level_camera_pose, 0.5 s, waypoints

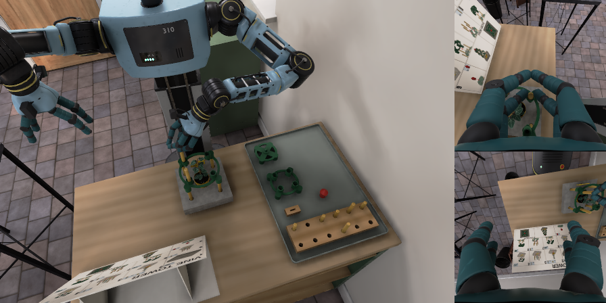R -441 505 453, 0 100 0, 99 0 16, 112, tips 19 -66 131, 19 66 131, -19 66 131, -19 -66 131. L -208 707 544, -65 71 -26, -37 0 93, 0, tips 19 7 130, 19 -6 130, -19 -10 131, -19 13 131. Base. Camera 951, -5 81 59, 100 6 0
R390626363500600500599500516112t500500500i500500500m500500500r500500500 L448677386435571474463500593000t500500500i500500500m500500500r500500500 B500500500

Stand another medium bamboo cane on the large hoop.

L448681386434571474463500593000t500498499i500504499m500507498r500493498
